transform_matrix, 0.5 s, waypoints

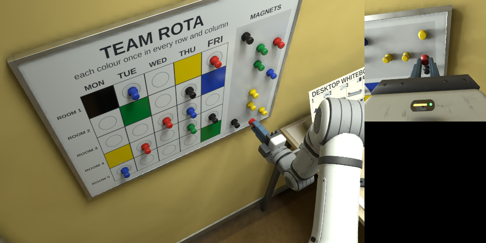R 675 -66 985, 94 33 -1, -1 1 -100, 19. Camera 19 246 1880, 63 -5 -78, -13 -99 -4
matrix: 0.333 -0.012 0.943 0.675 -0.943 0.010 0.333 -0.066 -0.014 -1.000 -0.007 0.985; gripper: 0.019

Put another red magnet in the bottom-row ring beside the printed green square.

matrix: 0.334 -0.010 0.942 0.662 -0.942 0.012 0.334 -0.062 -0.014 -1.000 -0.005 0.986; gripper: 0.000
